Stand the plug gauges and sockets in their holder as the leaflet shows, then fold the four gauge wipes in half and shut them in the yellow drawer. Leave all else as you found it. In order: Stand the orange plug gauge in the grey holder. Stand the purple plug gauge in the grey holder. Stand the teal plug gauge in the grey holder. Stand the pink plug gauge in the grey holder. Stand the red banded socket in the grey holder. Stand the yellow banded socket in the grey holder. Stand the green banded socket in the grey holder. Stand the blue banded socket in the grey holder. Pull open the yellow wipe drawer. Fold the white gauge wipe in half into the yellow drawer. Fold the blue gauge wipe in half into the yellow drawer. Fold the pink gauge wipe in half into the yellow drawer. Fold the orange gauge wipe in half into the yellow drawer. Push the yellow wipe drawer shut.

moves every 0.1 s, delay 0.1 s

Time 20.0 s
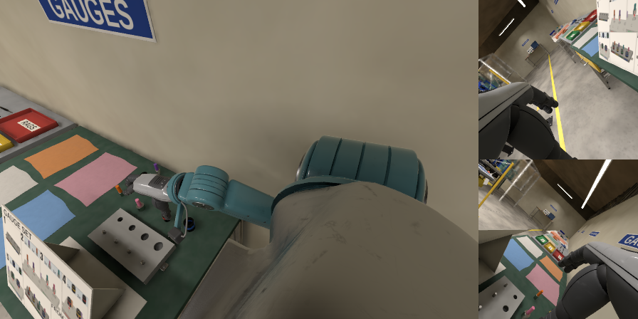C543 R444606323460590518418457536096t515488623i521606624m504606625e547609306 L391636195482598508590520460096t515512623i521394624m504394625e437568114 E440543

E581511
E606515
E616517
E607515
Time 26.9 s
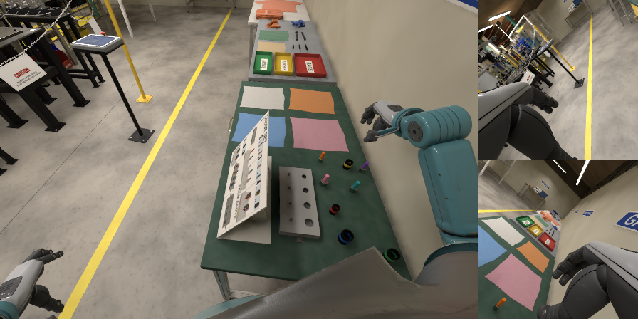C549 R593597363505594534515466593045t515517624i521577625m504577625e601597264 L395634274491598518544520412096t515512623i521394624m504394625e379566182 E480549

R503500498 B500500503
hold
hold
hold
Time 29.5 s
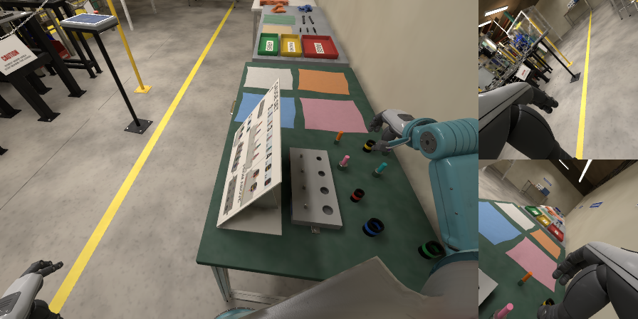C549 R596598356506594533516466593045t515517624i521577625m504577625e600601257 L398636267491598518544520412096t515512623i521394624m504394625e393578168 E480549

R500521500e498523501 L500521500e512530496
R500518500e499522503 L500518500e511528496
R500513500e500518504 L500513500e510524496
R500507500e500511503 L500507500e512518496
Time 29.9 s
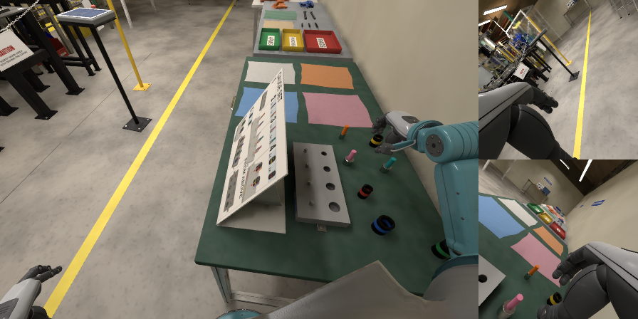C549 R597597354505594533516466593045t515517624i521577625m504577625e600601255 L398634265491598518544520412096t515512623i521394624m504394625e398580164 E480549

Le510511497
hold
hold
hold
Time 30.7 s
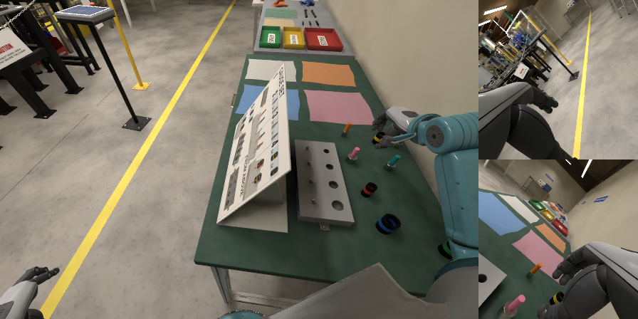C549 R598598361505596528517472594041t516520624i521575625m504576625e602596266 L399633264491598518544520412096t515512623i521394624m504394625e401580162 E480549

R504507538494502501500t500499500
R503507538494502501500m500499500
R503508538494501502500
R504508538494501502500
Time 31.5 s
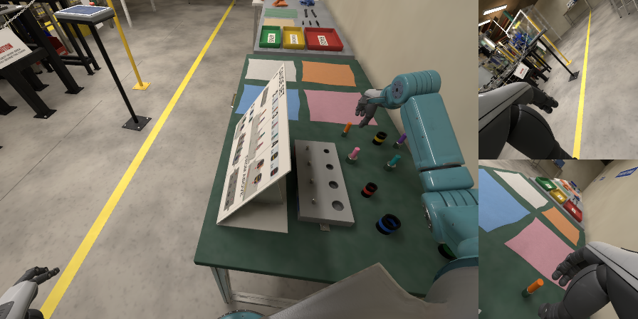C549 R601607390502600509521491597040t515520624i521574625m504574625e597583295 L399633264491598518544520412096t515512623i521394624m504394625e401580162 E480549

R501513518
R499505507500500500500
hold
hold
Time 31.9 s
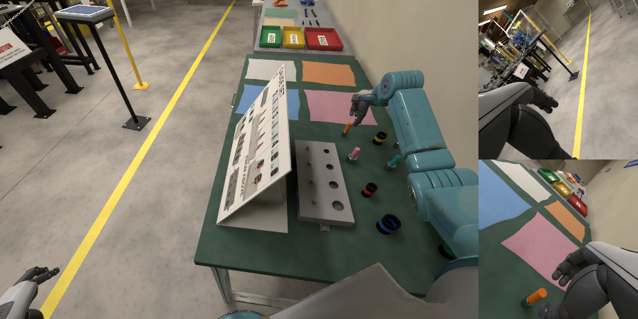C549 R601611396501600506522494597040t515520624i521574625m504574625e594581300 L399633264491598518544520412096t515512623i521394624m504394625e401580162 E480549

hold
hold
R498508502t500502500i500498500m500498500
R496515503t500504500m500499500
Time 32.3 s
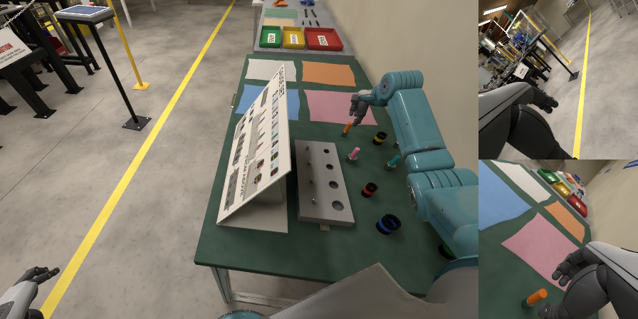C549 R601611396501600506522494597040t515520624i521574625m504574625e594582299 L399633264491598518544520412096t515512623i521394624m504394625e401580162 E480549

R496517503t501513498i500492499m500496499
R498514501t500503500i500496500m500496500
R500513500t499499500i500499500m500499500
R500512500t500506499i500496499m500498500
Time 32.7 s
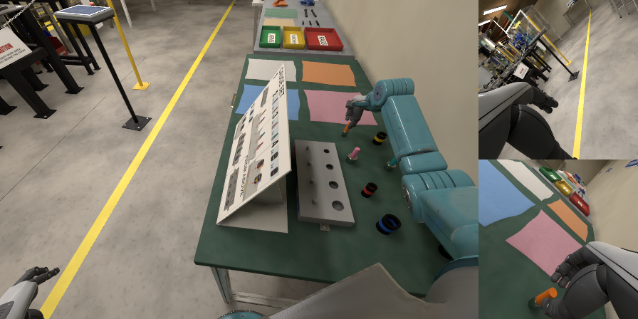C549 R600618397501600506522494597027t516527624i521568625m504570625e592583299 L399633264491598518544520412096t515512623i521394624m504394625e401580162 E480549

R500508500t499499500i500500501m500499500
Rt500504500i500498500
Rt501509498i500494499m500496499
Rt500497501i500501500m500499501
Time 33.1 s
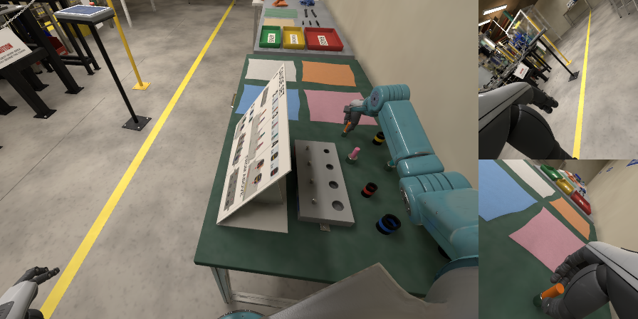C549 R600621397501600506522494597024t515529624i521567625m504569625e592584299 L399633264491598518544520412096t515512623i521394624m504394625e401580162 E480549

Rm500500501
Rt499500502i500498501m500497501
Rt500504500i500496500m500495500
Rt500506500i500495500m500494500
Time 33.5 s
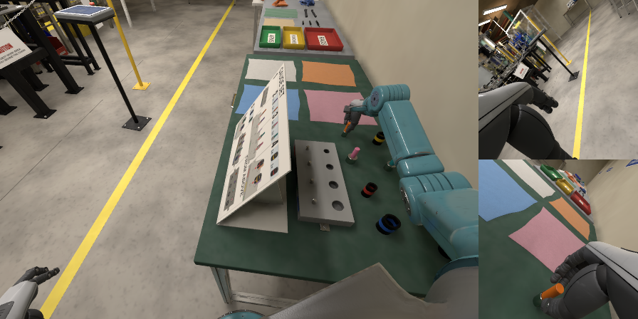C549 R600620397501600506522494597022t515529625i521565625m504566626e592584299 L399633264491598518544520412096t515512623i521394624m504394625e401580162 E480549

Rt500506500i500495500m500495500
Ri500495500m500495500
Rt500505500i500495500m500494500
Rt500502500i500499500m500494500
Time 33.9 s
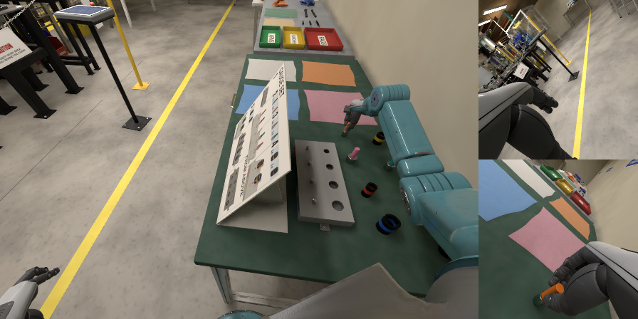C549 R600620397501600506522494597010t515535625i521560626m504560626e592584299 L399633264491598518544520412096t515512623i521394624m504394625e401580162 E480549

Rt500505498i500497499m500499499
Rt501513495i500493497m500498497
Rt501516494i499491496m500497497
Rt501514495i499492497m500495498
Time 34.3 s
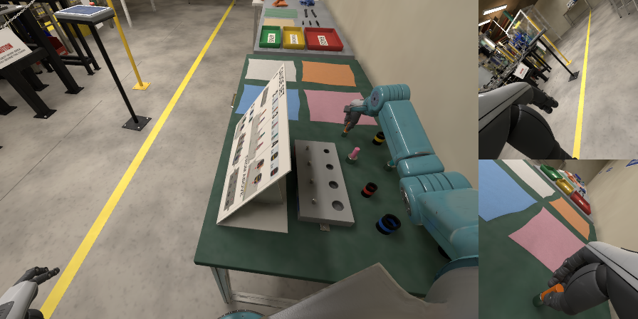C549 R600621397501600506522494597006t516537624i521558625m504559625e592584299 L399633264491598518544520412096t515512623i521394624m504394625e401580162 E480549

Rt501512496
hold
hold
R500493500
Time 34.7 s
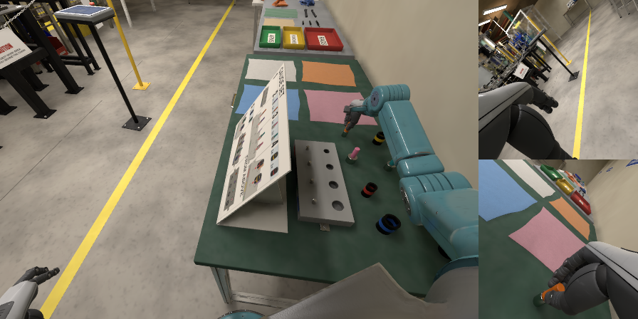C549 R600621397501600506522494597006t516538624i521558625m504559625e592584299 L399633264491598518544520412096t515512623i521394624m504394625e401580162 E480549

R500484500
R500474500
R499469499
R492474492t501514495i499491497m501494497
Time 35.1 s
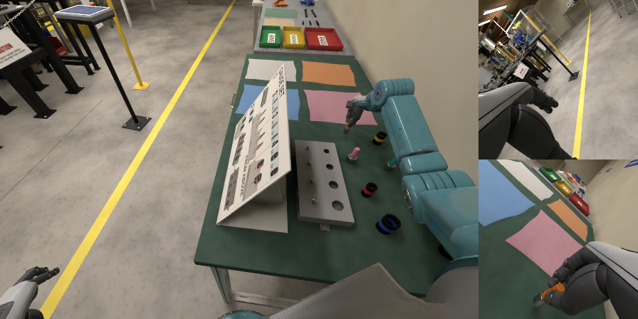C549 R600613397501600506522494597006t516538624i521558625m504559625e593582300 L399633264491598518544520412096t515512623i521394624m504394625e401580162 E480549

R486483485t501516494i499490496m501493497
R482490480t501518493i499488496
R481491480
R480494479
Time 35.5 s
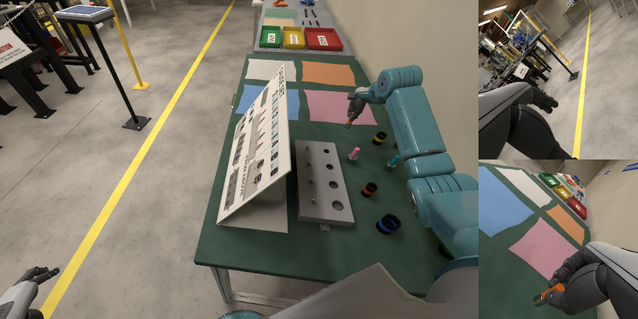C549 R594606391501600507522493597005t516538624i521557625m504559625e595585296 L399633264491598518544520412096t515512623i521394624m504394625e401580162 E480549

R479498478
R478501477
R478502477
R479502477
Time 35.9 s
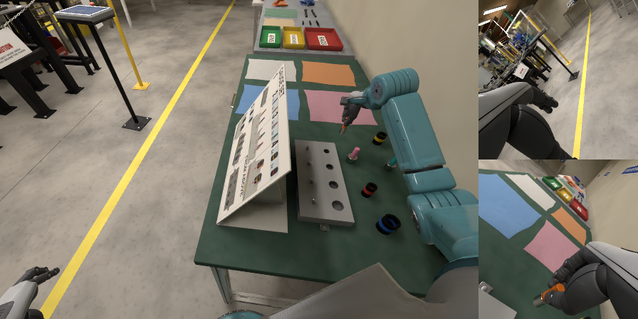C549 R585605381501600507522493597005t515538624i521557625m504559625e595590290 L399633264491598518544520412096t515512623i521394624m504394625e401580162 E480549

R479502477
R478501477
R479501479499500500500
R487501487
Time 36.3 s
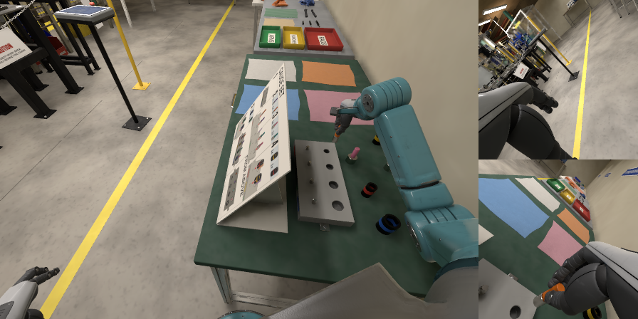C549 R577606372501600507522493597005t515538624i521557625m504559625e593594285 L399633264491598518544520412096t515512623i521394624m504394625e401580162 E480549

hold
R500500500
hold
hold
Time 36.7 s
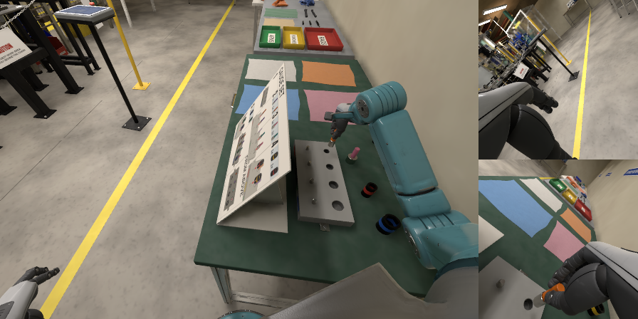C549 R574606370501600506522494597005t515538624i521557625m504559625e593595284 L399633264491598518544520412096t515512623i521394624m504394625e401580162 E480549

R499507501
R499515503
R499518503
R499514501
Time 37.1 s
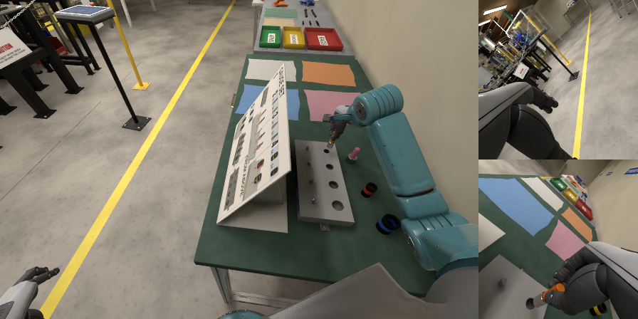C549 R574610370501600506522494597005t515538624i521557625m504559625e592596283 L399633264491598518544520412096t515512623i521394624m504394625e401580162 E480549

R499508500
hold
hold
R500500500
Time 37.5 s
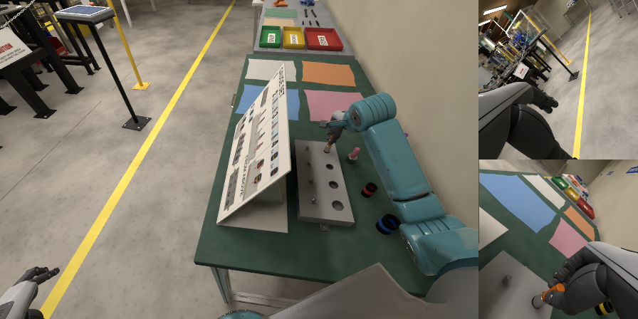C549 R574613370501600506522494597005t515538624i521557625m504559625e592597282 L399633264491598518544520412096t515512623i521394624m504394625e401580162 E480549

hold
R500501500
R500502500
R500503500
R500503500t500517493m500492496
R500504500
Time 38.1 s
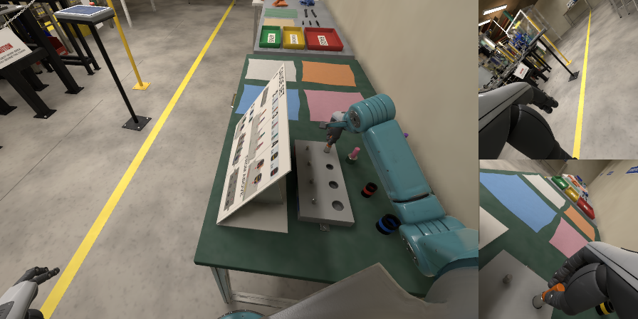C549 R574614370501600506522494597005t515538624i521557625m504559625e592597282 L399633264491598518544520412096t515512623i521394624m504394625e401580162 E480549

R500504500
R500503500
hold
hold
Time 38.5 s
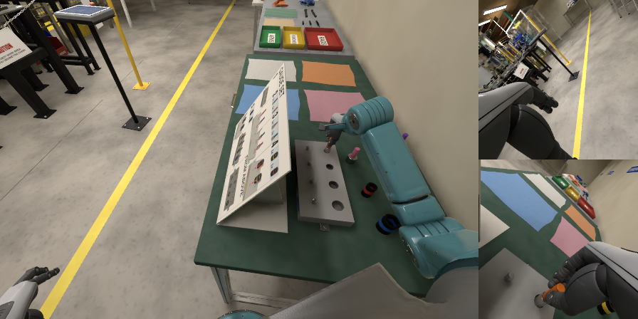C549 R574615370501600506522494597005t515538624i521557625m503558625e592597281 L399633264491598518544520412096t515512623i521394624m504394625e401580162 E480549

hold
R500502500
R500503500
R500504500
R500504500
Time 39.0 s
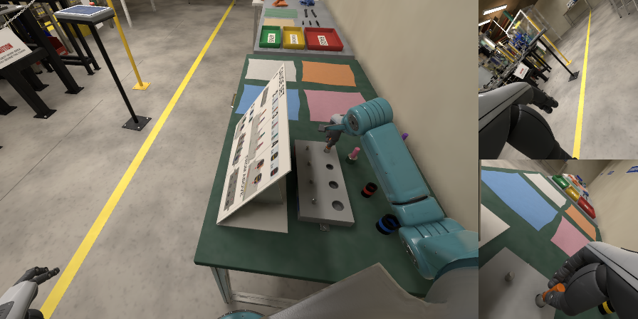C549 R574616371501600506522494597005t515538624i521557625m503558625e592598281 L399633264491598518544520412096t515512623i521394624m504394625e401580162 E480549

R500504500
R500504500
hold
hold
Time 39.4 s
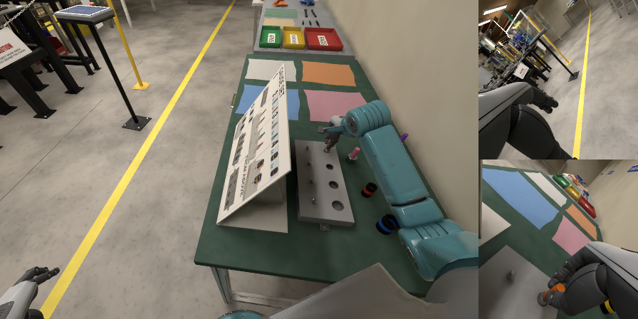C549 R574618371501600506522494597005t515538624i521557625m503558625e591598280 L399633264491598518544520412096t515512623i521394624m504394625e401580162 E480549

R500502500
R500503500
hold
hold
R500501500t500509498i500495498m501496499
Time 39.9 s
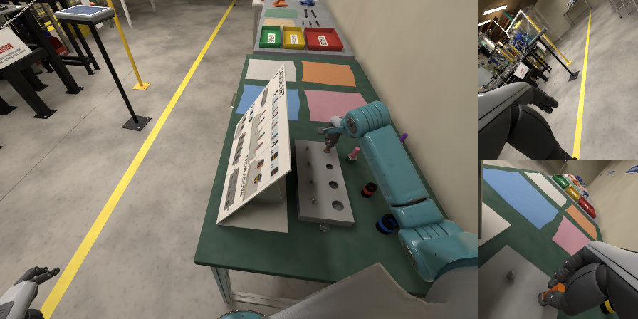C549 R574618371501600506522494597005t515538624i521556625m503558625e591598280 L399633264491598518544520412096t515512623i521394624m504394625e401580162 E480549

R500500500t501500500i500501500m500499500
Rt500499500m500501500
Rt500499500i500502500m500502500
Rt500499500i500502500m500502500
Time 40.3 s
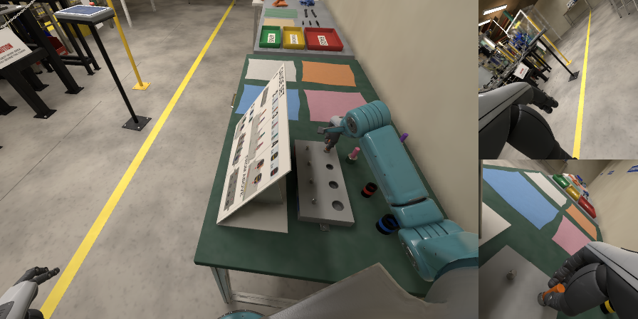C549 R574618371501600506522494597009t515535624i521558625m503560625e591598280 L399633264491598518544520412096t515512623i521394624m504394625e401580162 E480549

Rt500498500i500503500m500503500
Rt500490499i500509500m500509499
Rt500488500i500510500m500510500
Rt500491500m501507500
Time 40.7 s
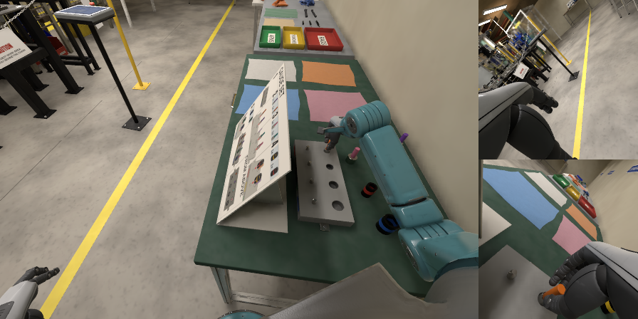C549 R574618371501600506522494597025t515528624i521566625m503568625e591598280 L399633264491598518544520412096t515512623i521394624m504394625e401580162 E480549

hold
hold
Rt500498500i500503500m500502500
Rt500498500
R500499500
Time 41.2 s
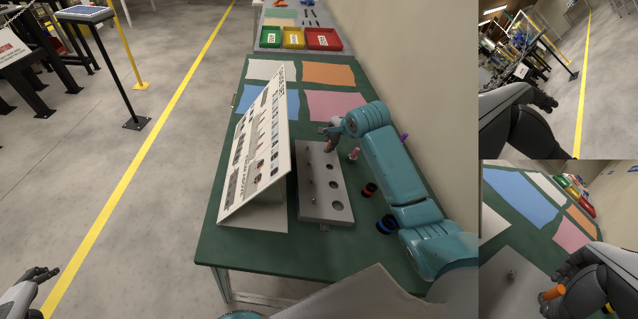C549 R574618371501600506522494597034t515523624i521572625m504572625e591598280 L399633264491598518544520412096t515512623i521394624m504394625e401580162 E480549

R500494500
R500488500
R500479500
R500474500
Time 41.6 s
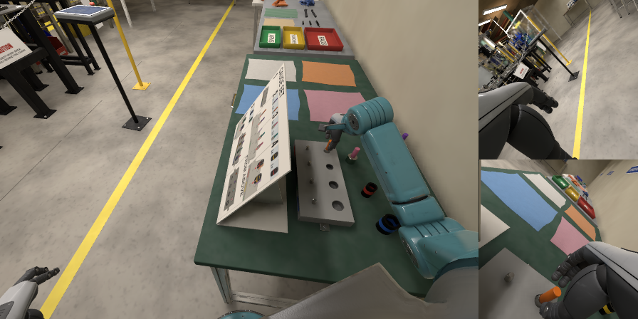C549 R574613371501600506522494597036t515522624i521572625m504572625e592597282 L399633264491598518544520412096t515512623i521394624m504394625e401580162 E480549

R500480500
hold
hold
hold
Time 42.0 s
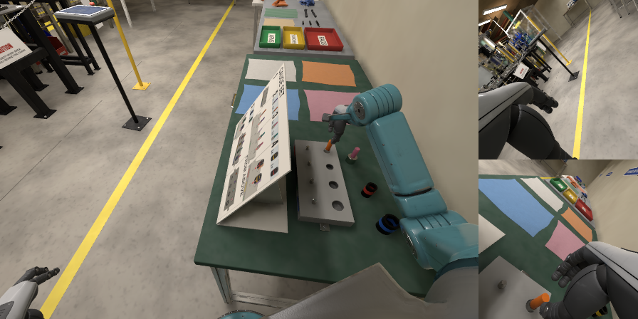C549 R574608371501600506522494597036t515522624i521572625m504572625e592595284 L399633264491598518544520412096t515512623i521394624m504394625e401580162 E480549

R516497502500502500500
R532493504500503500500
R539491505500503500500
R539491505500503500500
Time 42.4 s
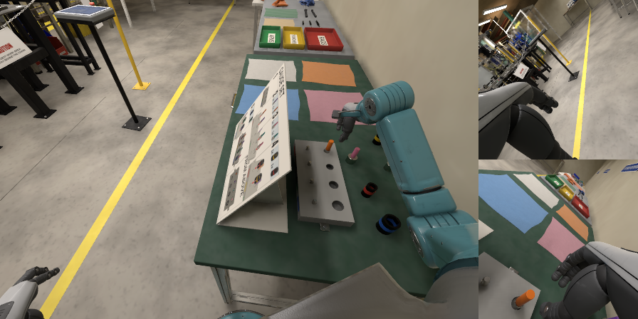C549 R584606372501600506525494597036t515522624i521572625m504572625e596593284 L399633264491598518544520412096t515512623i521394624m504394625e401580162 E480549

R541495506500504500500
R543500507500505500500
R544502507500505500500
R543502507500504499500
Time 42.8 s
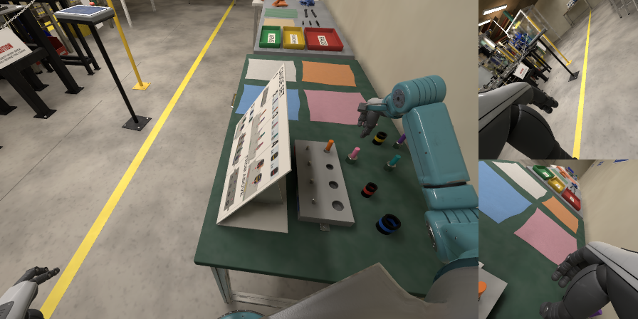C549 R602605375501600505531495595036t515522624i521572625m504572625e601589284 L399633264491598518544520412096t515512623i521394624m504394625e401580162 E480549

R543502507501504499500
R543503508501505500500
R543503508500505500500
R543502507500504500500
